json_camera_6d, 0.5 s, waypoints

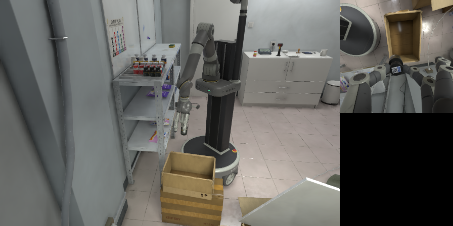R 102 72 1421, 4 89 46, -38 43 -82, 29, tips 0 -28 176, 30 106 171, 0 25 178, -30 97 175. Base. Camera 1577, -3 -89 -46
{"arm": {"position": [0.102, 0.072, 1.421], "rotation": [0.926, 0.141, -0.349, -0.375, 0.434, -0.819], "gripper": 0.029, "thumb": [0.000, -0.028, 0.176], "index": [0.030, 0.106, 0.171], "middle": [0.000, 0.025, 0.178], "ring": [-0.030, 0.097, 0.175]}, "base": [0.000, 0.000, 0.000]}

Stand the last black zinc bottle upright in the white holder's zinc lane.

{"arm": {"position": [0.057, -0.068, 1.388], "rotation": [0.884, 0.189, -0.427, -0.465, 0.439, -0.769], "gripper": 0.014, "thumb": [0.000, -0.021, 0.174], "index": [0.030, 0.096, 0.176], "middle": [0.000, 0.013, 0.175], "ring": [-0.030, 0.095, 0.177]}, "base": [0.000, 0.000, 0.000]}
